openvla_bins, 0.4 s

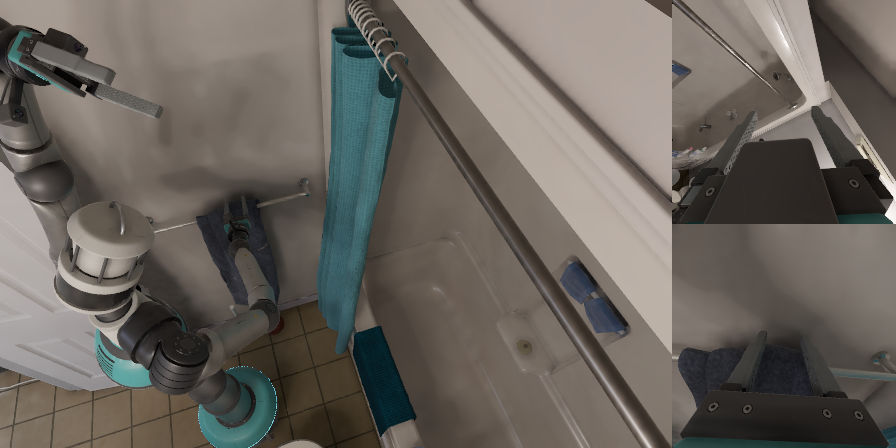R -363 -78 1401, -24 -70 67, 96 -26 7, 50. L -253 -159 476, 91 37 -19, -15 -14 -98, 80. Camera 2347, -1 -56 -83

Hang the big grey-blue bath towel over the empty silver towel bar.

136 129 104 138 121 127 223 128 128 128 128 128 128 255
